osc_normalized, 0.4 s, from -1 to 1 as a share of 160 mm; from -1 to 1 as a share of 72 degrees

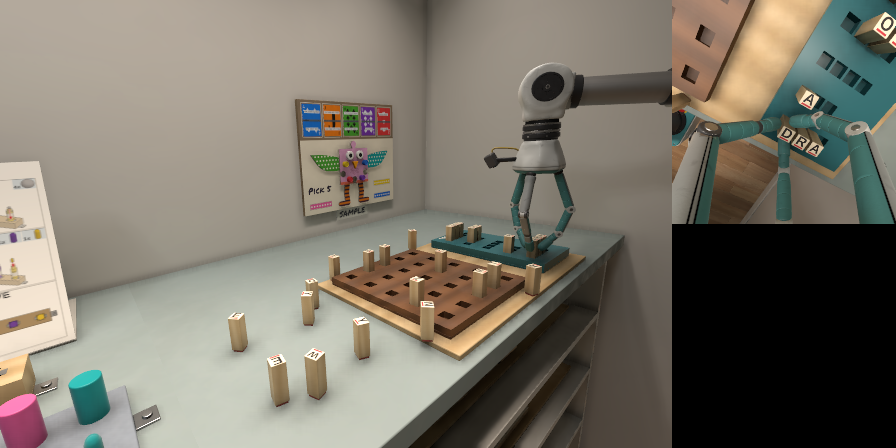R 477 -356 54, 0 -2 -100, 11 -99 2, 13, tips 0 -10 199, 12 7 199, -13 7 199. Base. Camera 183 303 258, 81 -53 -23, -56 -83 -5

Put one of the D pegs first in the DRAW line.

[0.001, -0.003, -0.010, 0.000, 0.000, 0.000, 0.79, 0.000, -0.032, 0.002, 0.038, 0.012, 0.009, -0.047, 0.020, 0.011, 0.000, 0.000, 0.000]
